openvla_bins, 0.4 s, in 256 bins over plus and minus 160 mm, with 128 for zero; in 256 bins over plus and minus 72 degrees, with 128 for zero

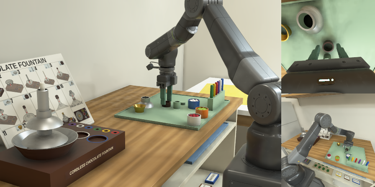R 115 31 1669, 0 97 23, 47 -21 86, 56. Base. Camera 1296, 0 -97 -23

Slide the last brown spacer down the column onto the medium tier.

128 133 129 128 128 128 80 128 128 128
